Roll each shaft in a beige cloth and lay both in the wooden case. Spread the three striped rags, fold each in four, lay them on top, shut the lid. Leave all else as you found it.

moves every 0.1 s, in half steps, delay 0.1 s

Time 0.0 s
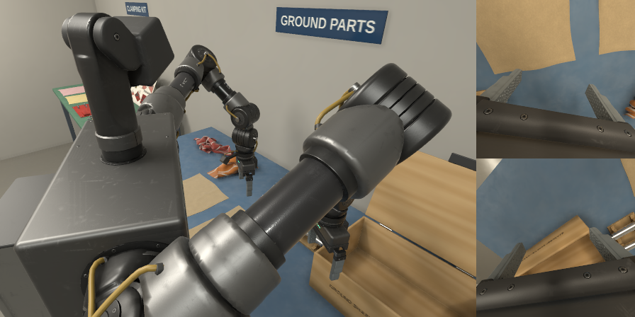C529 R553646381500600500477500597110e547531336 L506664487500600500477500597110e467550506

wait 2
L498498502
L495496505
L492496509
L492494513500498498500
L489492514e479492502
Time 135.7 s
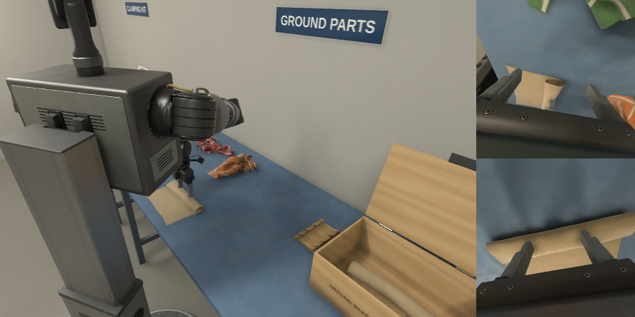C529 R439691516500600500561500421080e491593502 L403680555526591467579500562110e342579550

R475500479
R475500479
R473500479
R473502479
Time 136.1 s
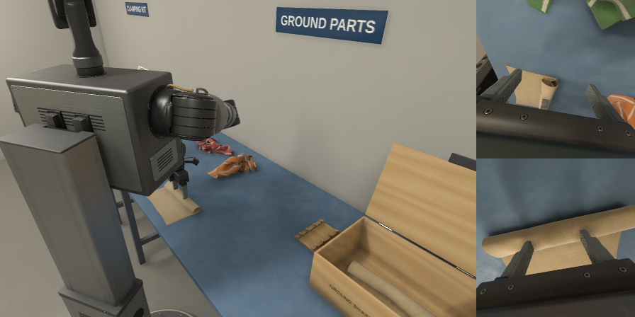C529 R434690512500600500561500421080e488594502 L403680555526591467579500562110e342579550

R473504479
R475508481
R477510482
R488508490
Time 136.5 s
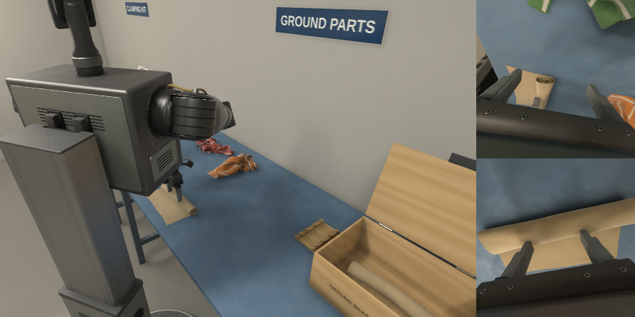C529 R429691508500600500561500421080e484596502 L403679555526591467579500562110e342579550

hold
hold
hold
hold
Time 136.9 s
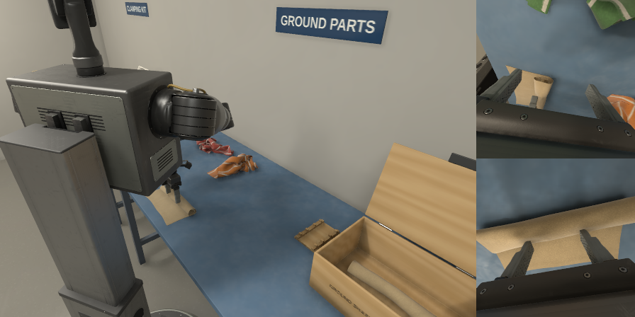C529 R428692507500600500561500421080e482597501 L403680555526591467579500562110e342579550

R500490498
R500480500
R505476505
R512480510
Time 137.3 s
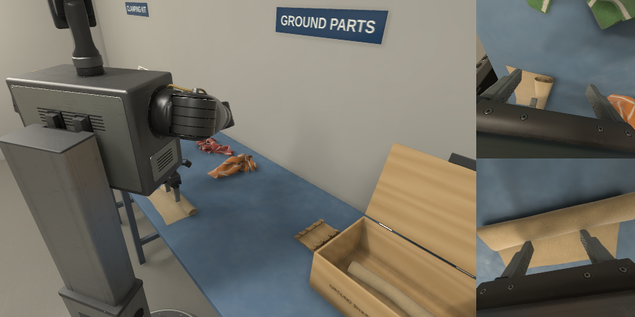C529 R428689507500600500561500421080e483596502 L403680555526591467579500562110e342579550

R525488519
R534494526
R536498527
R529500521
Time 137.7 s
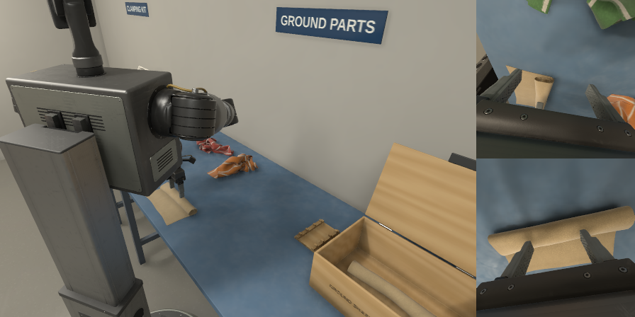C529 R433687511500600500561500421080e486593502 L403680555526591467579500562110e342579550

R518500513
hold
hold
hold
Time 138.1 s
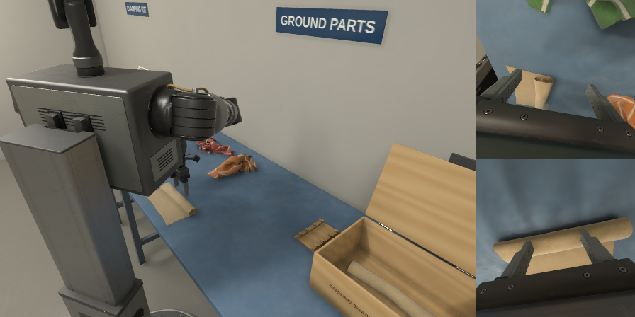C529 R436687514500600500561500421080e490592502 L403680555526591467579500562110e342579550

R502512500
R506522503
R506522503
R502514500
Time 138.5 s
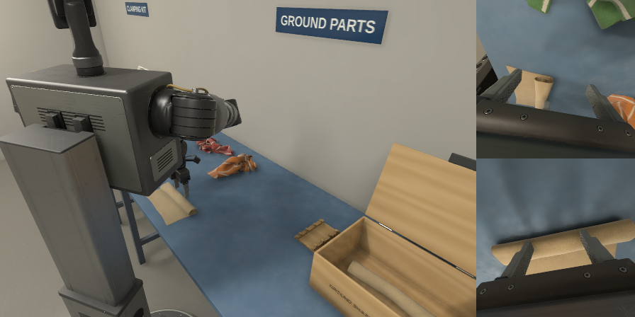C529 R437690514500600500561500421080e489593502 L403680555526591467579500562110e342579550

R491506492e489500502
R480502484
R473498481
R473498479
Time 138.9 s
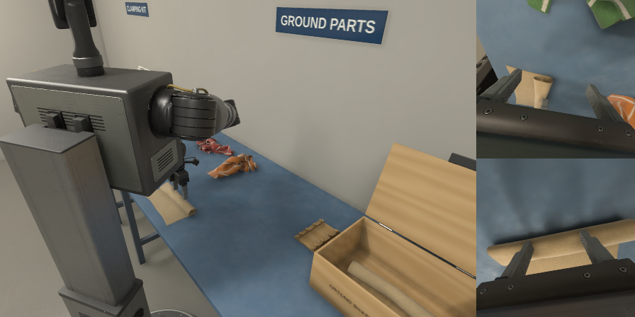C529 R435691512500600500561500421080e488594502 L403680555526591467579500562110e342579550

R473500479
R473502479
R473502479
R475502479
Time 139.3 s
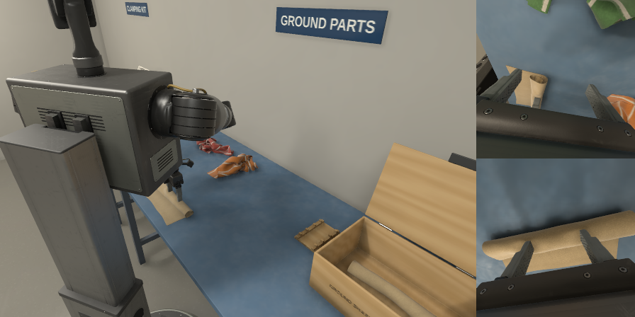C529 R429690508500600500561500421080e484595502 L403680555526591467579500562110e342579550

R475502479
R473504479
R475508479
R477510482
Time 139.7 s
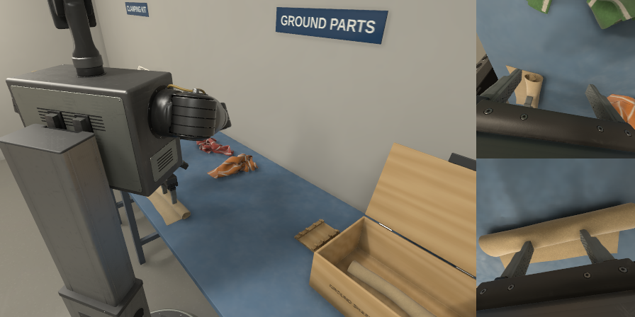C529 R424690504500600500561500421080e480597502 L403680555526591467579500562110e342579550

R486508489
hold
hold
hold
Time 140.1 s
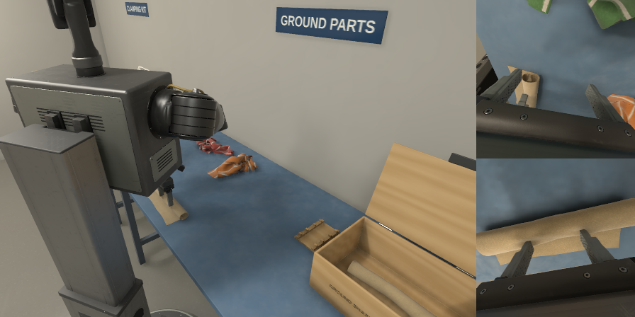C529 R421691502500600500561500421080e477598501 L403680555526591467579500562110e342579550

R502492500
R502480500
R507476505
R516478513
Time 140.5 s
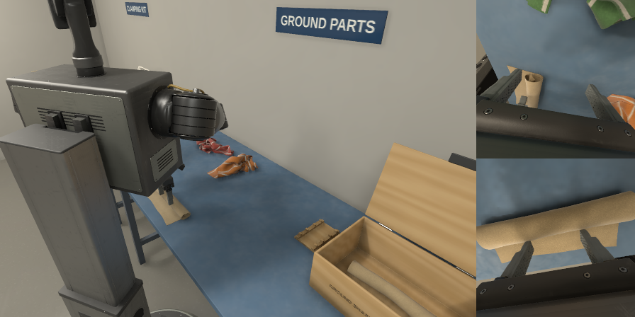C529 R421689502500600500561500421080e477597501 L403680555526591467579500562110e342579550

R529488521
R538494527
R537500529
R530500524
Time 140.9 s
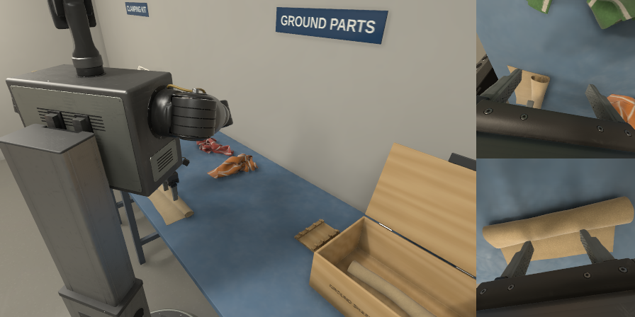C529 R427687507500600500561500421080e481594502 L403680555526591467579500562110e342579550

R518500513
hold
hold
hold
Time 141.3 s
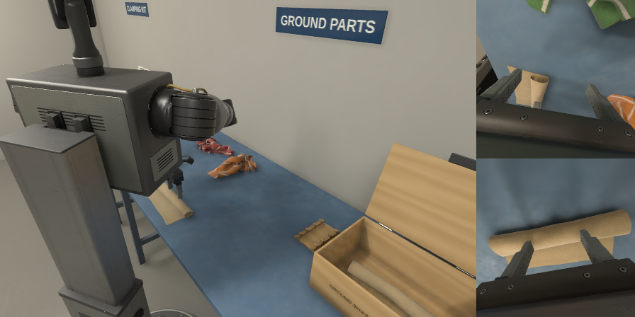C529 R430687509500600500561500421080e485593502 L403680555526591467579500562110e342579550

hold
R507506505
R514512511
R518514513
R516514511
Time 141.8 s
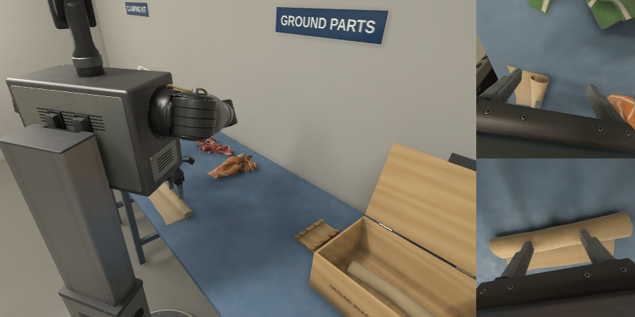C529 R432688510500600500561500421080e486594502 L403680555526591467579500562110e342579550

R511514508
R504512503
R491506492
R480500484
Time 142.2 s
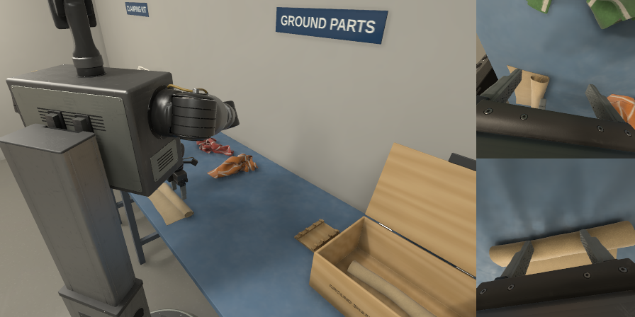C529 R434691512500600500561500421080e487595501 L403680555526591467579500562110e342579550

R475498479
R473498479
R473500479
R473502479
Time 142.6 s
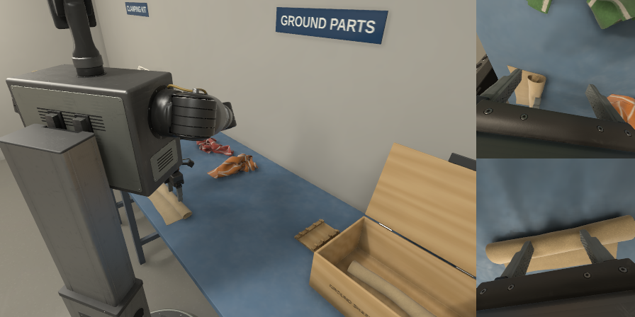C529 R430690509500600500561500421080e484596501 L403680555526591467579500562110e342579550

R473502479e473502501
R473502479
R473504479
R473506479
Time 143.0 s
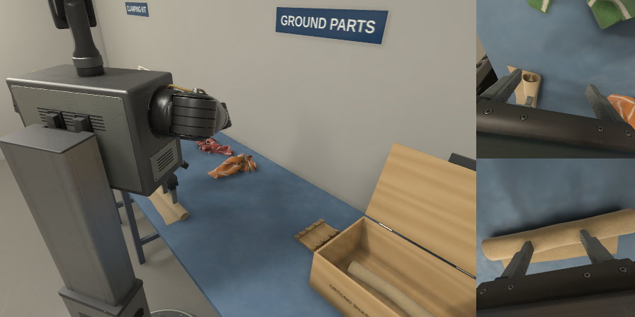C529 R425690505500600500561500421080e479596502 L403680555526591467579500562110e342579550

R475508479
R477512482
R484510487
hold
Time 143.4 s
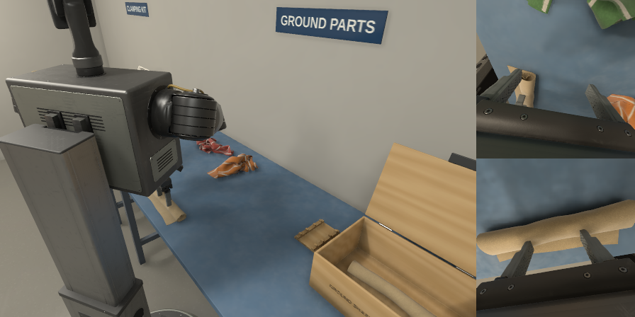C529 R419691501500600500561500421080e475598501 L403680555526591467579500562110e342579550

hold
hold
R502494500
R502484500
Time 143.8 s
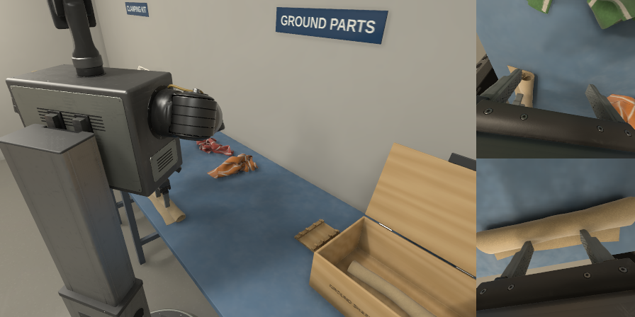C529 R418691500500600500561500421080e474599501 L403680555526591467579500562110e342579550

R507478505
R516478513
R529486521
R536494529
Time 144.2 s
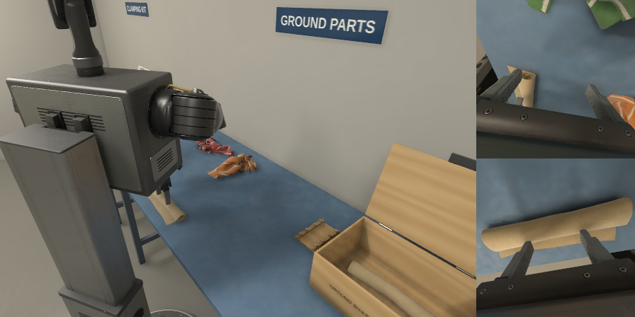C529 R420688501500600500561500421080e476596502 L403680555526591467579500562110e342579550

R536500529
R532500524
R518500513
hold
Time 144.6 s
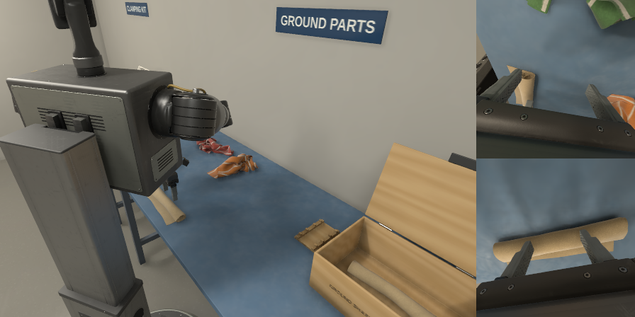C529 R426687506500600500561500421080e482594502 L403680555526591467579500562110e342579550

hold
hold
hold
hold
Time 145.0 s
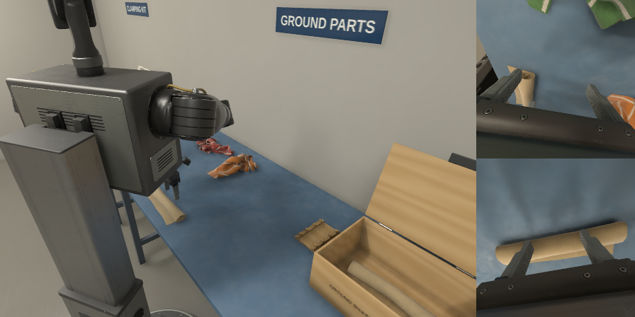C529 R427687507500600500561500421080e482594502 L403680555526591467579500562110e342579550

R498506498
R495510495
R493514493
R493514495
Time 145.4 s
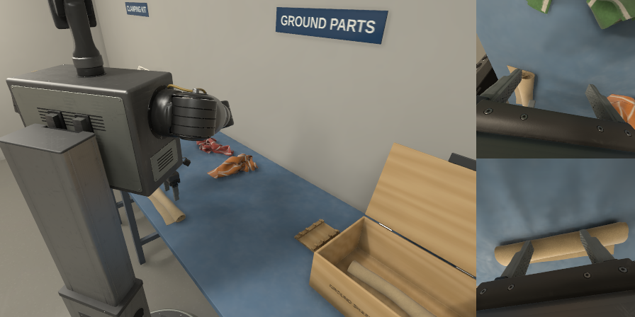C529 R427688507500600500561500421080e482595502 L403680555526591467579500562110e342579550

R496514497
R498512498
R492506490
R482500485
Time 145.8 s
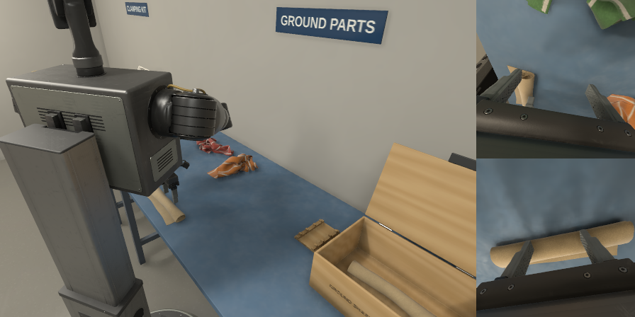C529 R426691506500600500561500421080e481597501 L403680555526591467579500562110e342579550

R475498479
R473498479
R473500479
R475502481
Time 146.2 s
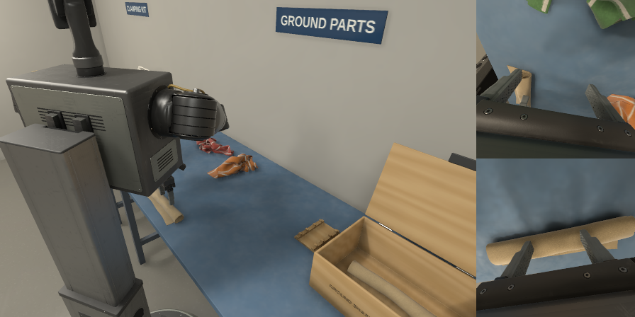C529 R422690503500600500561500421080e477598501 L403679555526591467579500562110e342579550

R473504479
R473504479
R473504479
R475506479
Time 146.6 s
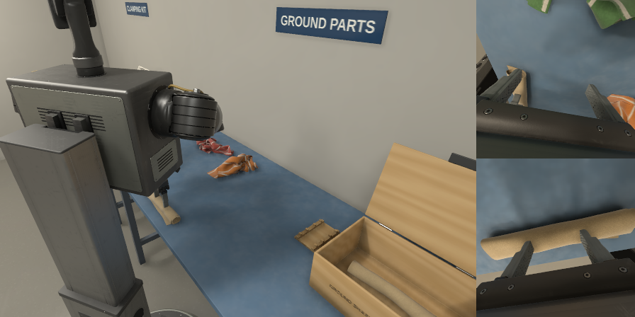C529 R416690499500600500561500421080e472599501 L403680555526591467579500562110e342579550

R477508482
R479510482
R486512487
hold
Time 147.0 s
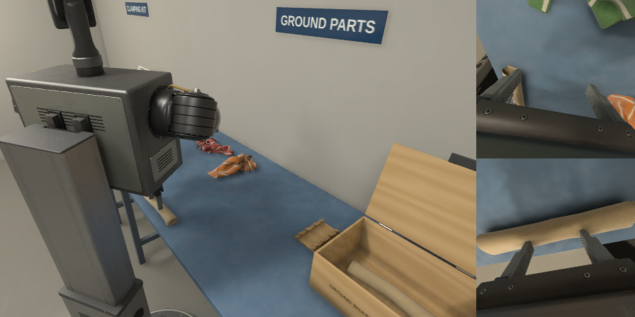C529 R412690495500600500561500421080e468600500 L403679555526591467579500562110e342579550

hold
hold
hold
R504496503
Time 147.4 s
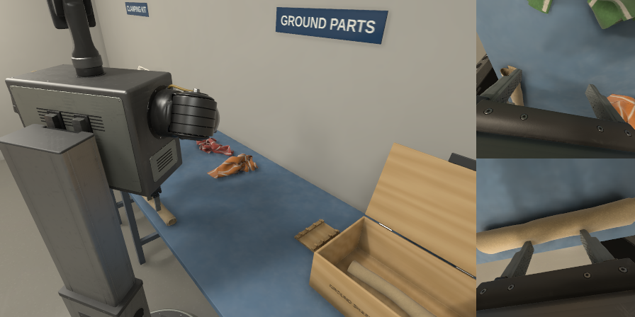C529 R410691494500600500561500421080e467601499 L403679555526591467579500562110e342579550

R504484503e501482508
R504476503500494500500e500470514
R506474503500488500500e500466514
R508478503500476500500e502470513
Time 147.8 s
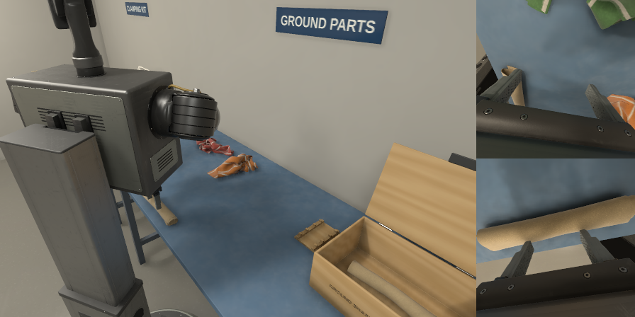C529 R411688494500600500562500422080e467598501 L403680555526591467579500562110e342579550

R509484506500466500500
R509490506500460500500
R511490508500460500497
R509492508500460500497
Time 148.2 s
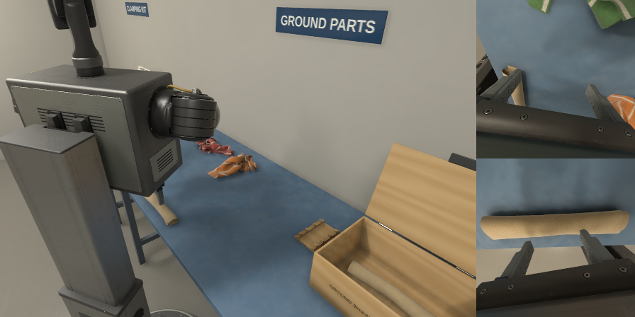C529 R412685495500600500577500436080e468593503 L403680555526591467579500562110e342579550

R509492508500460500497
R505494505500460500500
R506498503500460500500
R504500503500460500500
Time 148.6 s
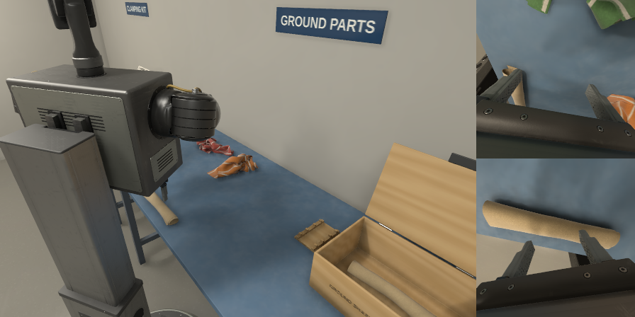C529 R414683497500600500591500459077e469590504 L403680555526591467579500562110e342579550

R504500503500460500500
R502500500500462500500
R502500500500460500500
R502500500500460500500
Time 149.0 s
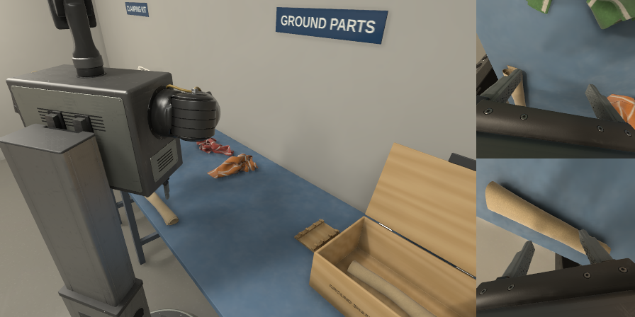C529 R415683497500600500599500486077e468588505 L403680555526591467579500562110e342579550

R500500500500460500500
R500502500500462500500e498500500
R502502500500460500500e502506498
R502502500500460500500
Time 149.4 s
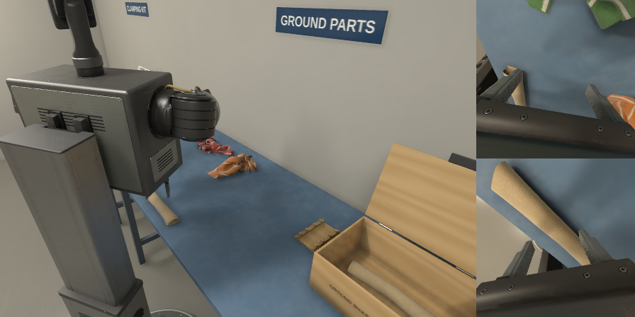C529 R415683497500600500599500514077e468586505 L403680555526591467579500562110e342579550

R502502502500460500500
R502502502500460500500
R502502500500462500500e504506499
R500500500500460500500e509518495
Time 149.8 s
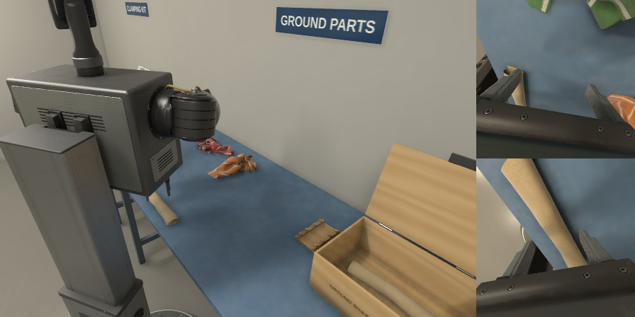C529 R415684498500600500591500540077e468586505 L403680555526591467579500562110e342579550

R502502500500464500500
R502500500500476500500
hold
hold
